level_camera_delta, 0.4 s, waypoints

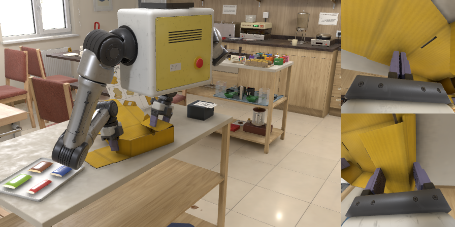R -54 590 1596, -24 95 -20, 71 31 63, 64. L -237 633 1422, 18 98 -7, 41 -1 91, 2. Base. Camera 665, 0 32 95, 100 0 0

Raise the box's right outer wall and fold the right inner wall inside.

R500500498505500493471 L499500499500500500498 B500500500
